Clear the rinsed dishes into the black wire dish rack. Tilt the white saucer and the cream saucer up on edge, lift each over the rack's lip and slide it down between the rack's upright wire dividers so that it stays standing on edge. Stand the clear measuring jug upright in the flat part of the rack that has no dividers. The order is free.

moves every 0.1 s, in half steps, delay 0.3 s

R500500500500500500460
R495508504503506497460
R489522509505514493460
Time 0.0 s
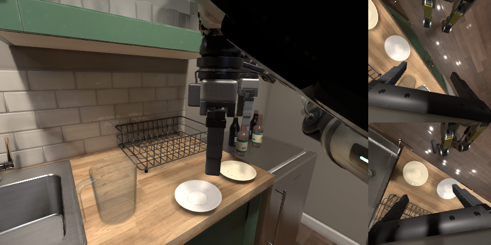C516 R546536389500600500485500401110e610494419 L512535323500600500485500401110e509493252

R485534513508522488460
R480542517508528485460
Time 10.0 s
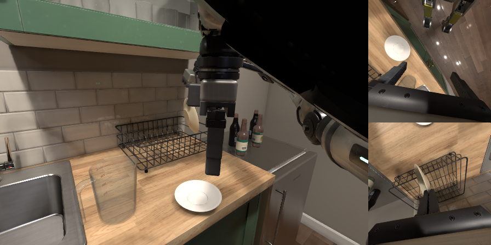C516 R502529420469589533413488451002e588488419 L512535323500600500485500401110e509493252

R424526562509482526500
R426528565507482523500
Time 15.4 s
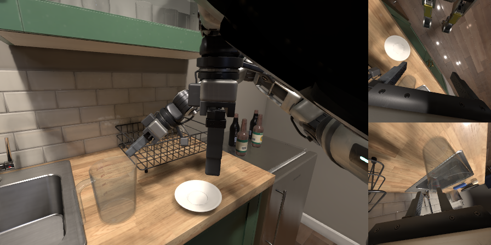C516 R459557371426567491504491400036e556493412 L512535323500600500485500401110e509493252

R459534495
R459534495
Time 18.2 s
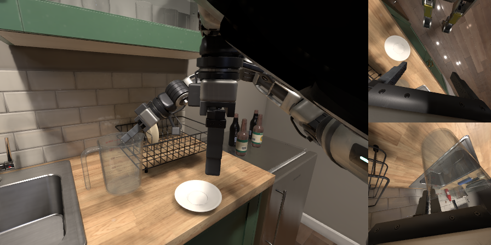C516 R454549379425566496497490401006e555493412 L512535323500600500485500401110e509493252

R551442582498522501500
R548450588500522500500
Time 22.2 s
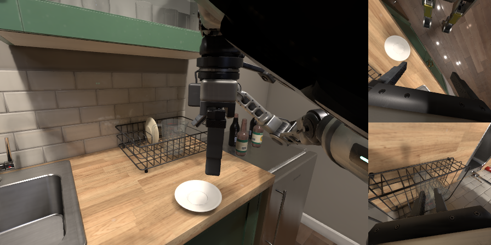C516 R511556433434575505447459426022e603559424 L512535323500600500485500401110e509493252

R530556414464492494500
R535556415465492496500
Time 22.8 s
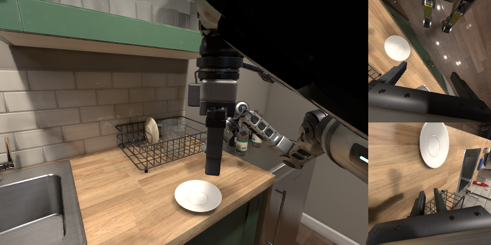C516 R522577402439572466451432445022e612580408 L512535323500600500485500401110e509493252

R527528448482494497500
R515516471
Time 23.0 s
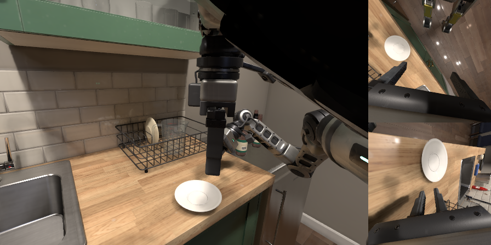C516 R525581395440569459451428451022e614582404 L512535323500600500485500401110e509493252

R505506493497500500500
hold
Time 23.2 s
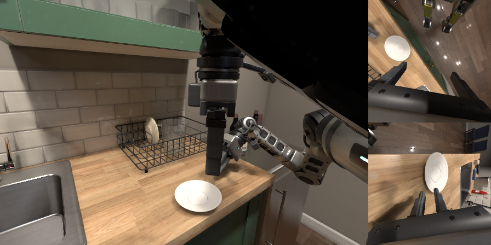C516 R528584388442565451452424455022e618585397 L512535323500600500485500401110e509493252

hold
R489512491500500500496
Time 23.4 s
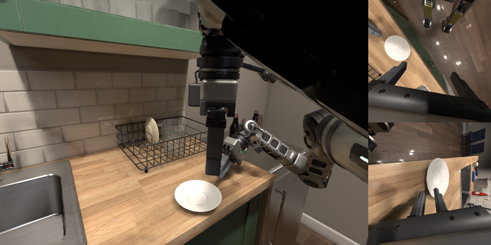C516 R530586386443564449452423457022e620587394 L512535323500600500485500401110e509493252

R479524481
R473526478
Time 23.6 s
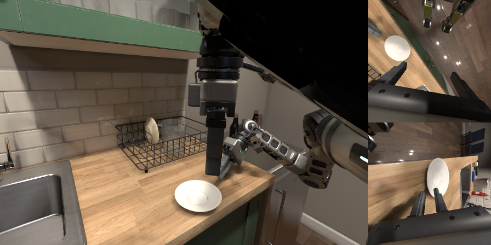C516 R530586386442564449452423458022e621587394 L512535323500600500485500401110e509493252

R472524476
R475520479
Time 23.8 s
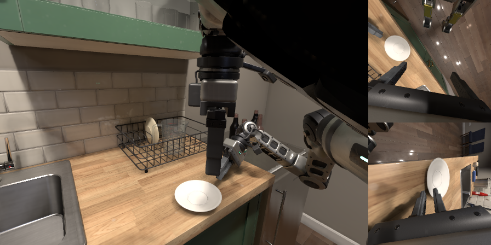C516 R528588385442564449452423458018e620587394 L512535323500600500485500401110e509493252

R483512486
R491506492
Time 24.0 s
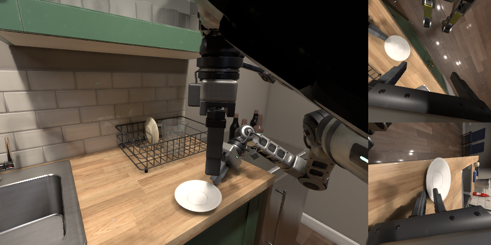C516 R525591382442564449452423458018e619588393 L512535323500600500485500401110e509493252

R497502497
hold
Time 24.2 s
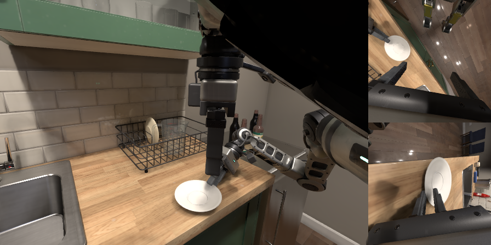C516 R522593380442564449452423457018e617589393 L512535323500600500485500401110e509493252

hold
R500500500500500500482
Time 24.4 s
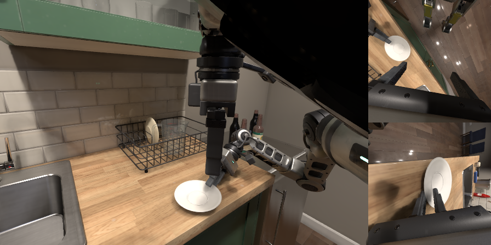C516 R522593379442564449452423457018e617589393 L512535323500600500485500401110e509493252

hold
hold
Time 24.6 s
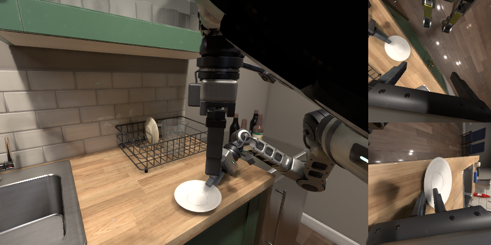C516 R522593379442564449452423458018e617589393 L512535323500600500485500401110e509493252

hold
R501496502502500496500
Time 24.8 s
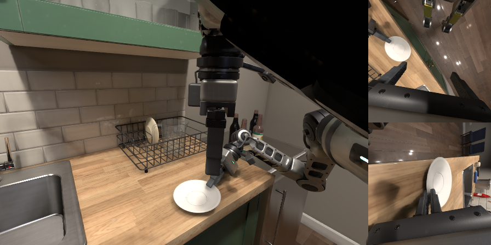C516 R522593379442563449453423458005e617589393 L512535323500600500485500401110e509493252

R501480502505500493500
R501462502509500489500
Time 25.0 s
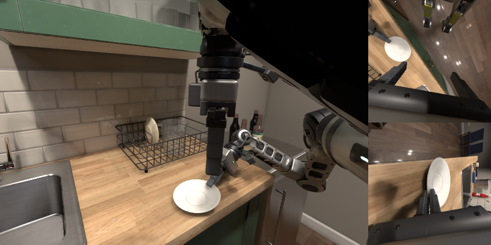C516 R522592379441563449453422458005e617589392 L512535323500600500485500401110e509493252

R501446502514500483500
R500442500517500480500
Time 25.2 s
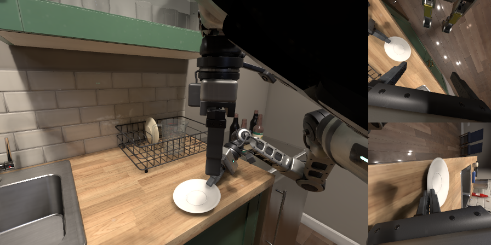C516 R521591379442563449453422458004e616589393 L512535323500600500485500401110e509493252

R500448500517500480500
R501464502514500486500
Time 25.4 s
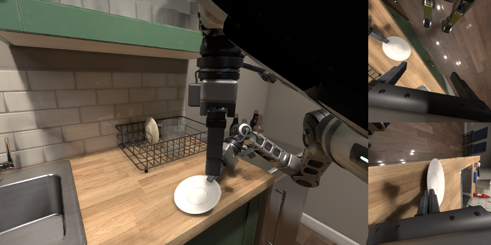C516 R522586379445567451449426456002e614588397 L512535323500600500485500401110e509493252

R501484502
hold
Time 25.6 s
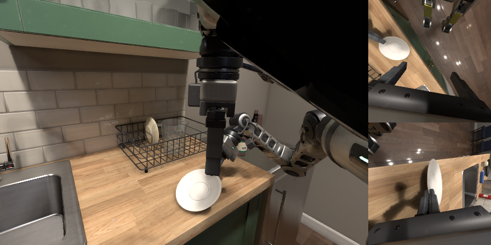C516 R522579379452577457442436450002e606580410 L512535323500600500485500401110e509493252

hold
hold
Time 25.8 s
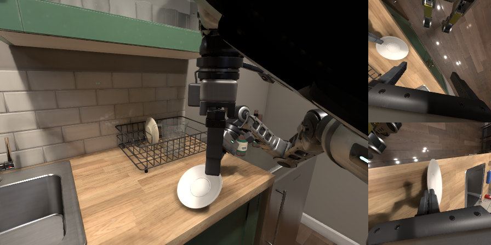C516 R522577380454579460441439447002e603577413 L512535323500600500485500401110e509493252

R472480498505498503500
R445464497514496507500e435456544
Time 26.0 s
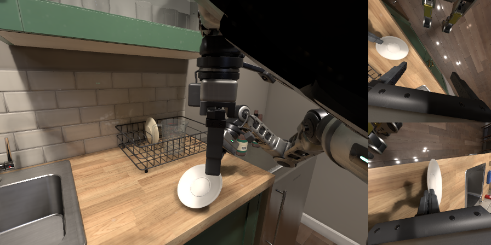C516 R522577380454579460441439448002e603577413 L512535323500600500485500401110e509493252

R435460497518496506500e429434552
R436460496518498506500e434422548
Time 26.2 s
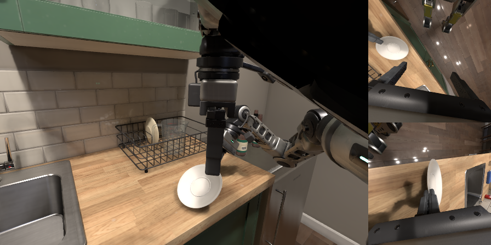C516 R521576379454579460441439447002e603577413 L512535323500600500485500401110e509493252

R438462498519498507500e433430533
R438464498519498507500e429452515
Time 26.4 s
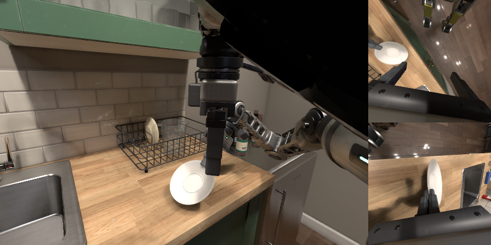C516 R512571379453581466443442441002e593568421 L512535323500600500485500401110e509493252

R438466498521498506500
R435466497522498505500
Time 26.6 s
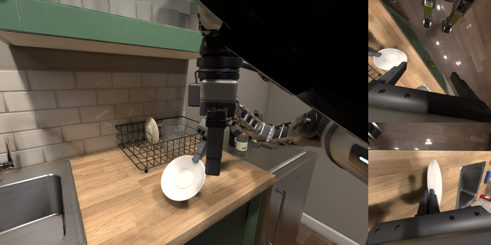C516 R506567379452583472445446436002e585560425 L512535323500600500485500401110e509493252

R425462495526500506500
R417456495531502505500e392470465
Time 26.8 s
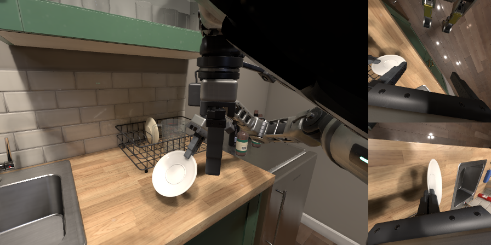C516 R500564379451584477446449433002e581557426 L512535323500600500485500401110e509493252

R416454497535502504500e405442471
R420454505535504504500e423434474
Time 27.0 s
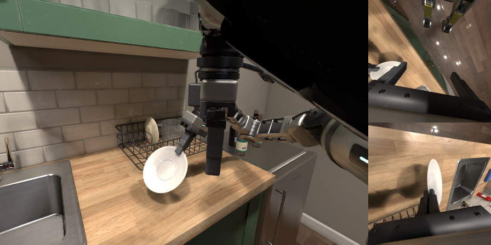C516 R491560379449585487447457427002e564556422 L512535323500600500485500401110e509493252

R425454516534506503500e438436474
R428452527534508503500e448438473
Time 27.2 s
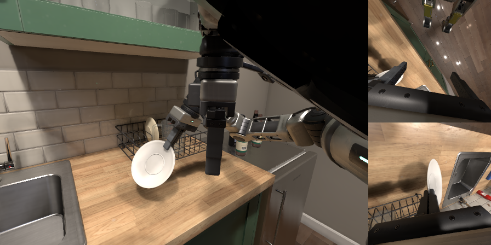C516 R483556378449586496446464423002e558553420 L512535323500600500485500401110e509493252

R434452540532510504500e459434477
R440452553532514504500e468442477
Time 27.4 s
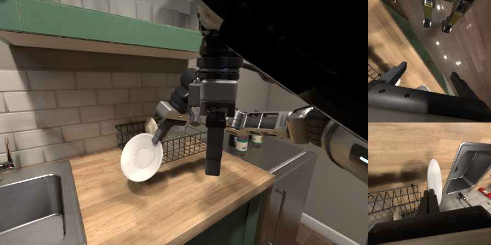C516 R475551379448585509445475420002e549546417 L512535323500600500485500401110e509493252

R448450568531518505500e478456480
R455450577528520505500e488450486 Le499494498
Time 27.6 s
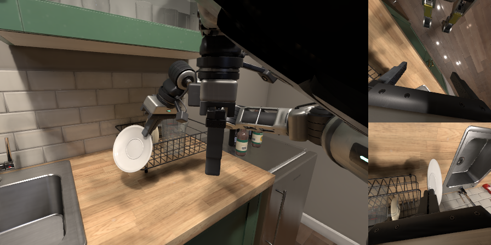C516 R467546383449583522442485420002e542539414 L512535323500600500485500401110e509492252

R466456589527522504500e492454491
R473462599524524503500e498460494
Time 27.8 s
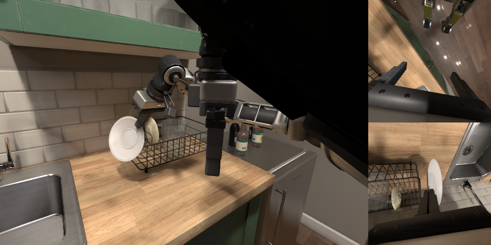C516 R461541389450579535438495422002e539532411 L512535323500600500485500401110e509494252

R480474603520524502500e499466496
R488486607516526500500e500480497
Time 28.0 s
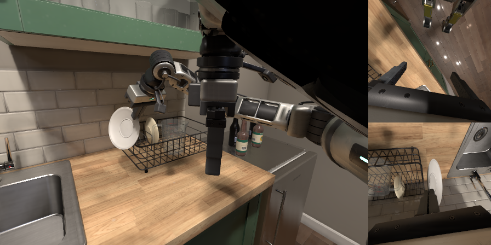C516 R455535401453573550430504429002e537524409 L512535323500600500485500401110e509492252

R494506607510526497500
R497522605505524493500
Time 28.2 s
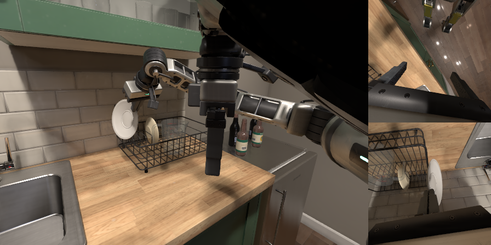C516 R454532409457570558425508435002e537522408 L512535323500600500485500401110e509492252

R500532599499522490500
R501534591495522488500
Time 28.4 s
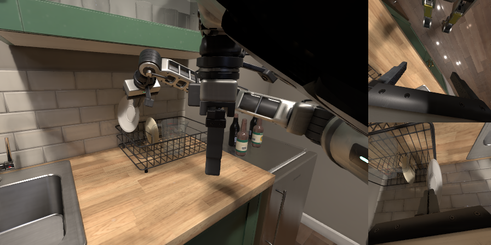C516 R453532424466567566417513445002e536519408 L512535323500600500485500401110e509492252

R502530577492518491500
R502522556492512494500
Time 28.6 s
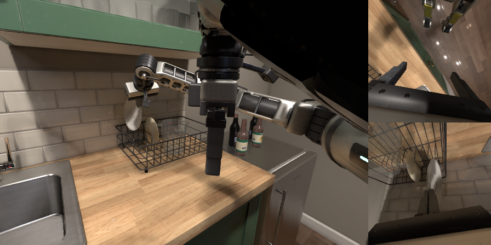C516 R452534433473567569414515451002e536519407 L512535323500600500485500401110e509492252

R502512527
R501506507
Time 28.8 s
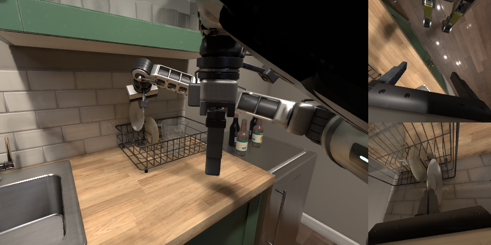C516 R453537442482570569411518458002e533519404 L512535323500600500485500401110e509492252

hold
hold
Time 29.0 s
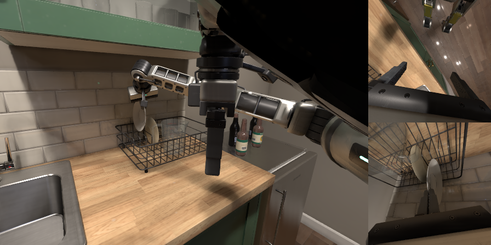C516 R453539447486572568410519461002e531518400 L512535323500600500485500401110e509492252

hold
R499502498
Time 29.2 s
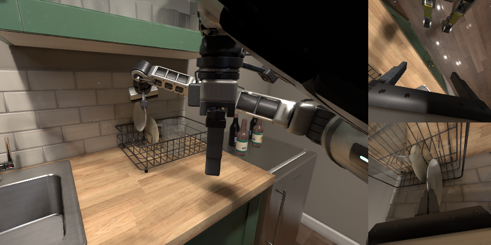C516 R453539448486572568410519461002e530518400 L512535323500600500485500401110e509492252

R497516497502502499500
R493532495
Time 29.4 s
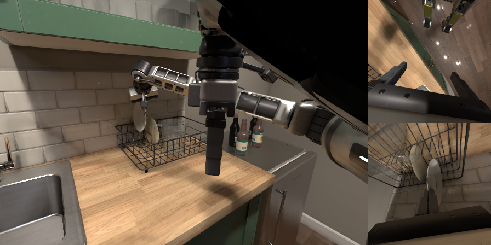C516 R453540448485572568410519460002e530518400 L512535323500600500485500401110e509492252

R491542492502502499500
R491546492
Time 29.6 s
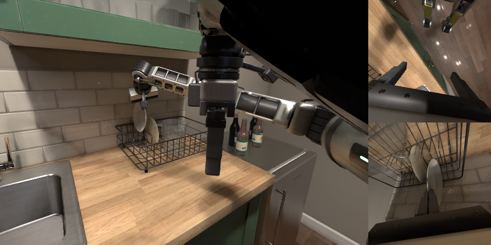C516 R453540447486572568410519461002e530518400 L512535323500600500485500401110e509492252

R492546494502500499500
R493546495
